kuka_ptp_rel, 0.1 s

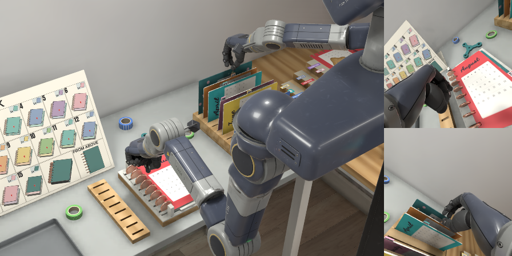R joints 40 77 -99 67 43 -38 53, 701 -241 1008, 23 0 -97, 97 -2 23, 4, tips 15 37 124, 24 57 126, 6 56 125, -10 40 66, -22 39 59. L joints -1 15 -3 91 -1 -68 4, 536 176 907, 0 0 -100, -100 0 0, 0, tips 21 -44 80, 17 -48 125, 6 -44 75, -10 -40 66, -22 -38 60. Torso joints 692. Base. Camera -526 851 2049, 62 -48 -62, -59 -81 3

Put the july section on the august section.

R: PTP_REL {A1 0.08, A2 -0.61, A3 -0.14, A4 -0.69, A5 -0.30, A6 0.76, A7 -0.24}
